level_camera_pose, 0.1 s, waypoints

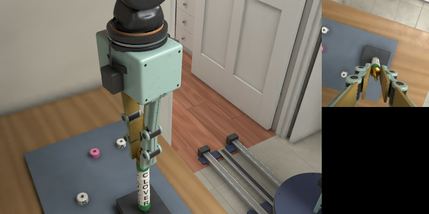R -34 464 460, 0 100 0, 64 0 -77, 23. Base. Camera 1526, 0 61 79, 100 0 0
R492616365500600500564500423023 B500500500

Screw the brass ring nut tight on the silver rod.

R491616365500600500565500424042 B500501500
